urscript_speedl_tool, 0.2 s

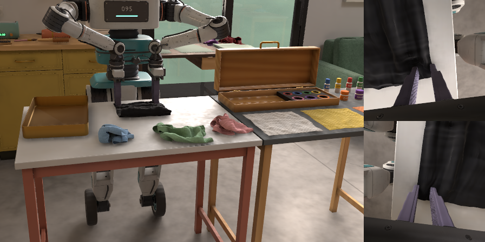R -279 605 1854, 0 100 0, 29 0 -96, 24. L -107 605 1906, 1 100 0, -28 0 96, 26. Base. Camera 618, 1 35 94, 100 -3 0

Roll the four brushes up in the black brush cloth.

speedl(in_tool([0.000, 0.000, 0.000, 0.00, 0.00, 0.00]), a=5) # right
rq_move(203) # right
speedl(in_tool([0.000, 0.000, 0.000, 0.00, 0.00, 0.00]), a=5) # left
rq_move(203) # left
set_base([0.000, 0.000, 0.00])
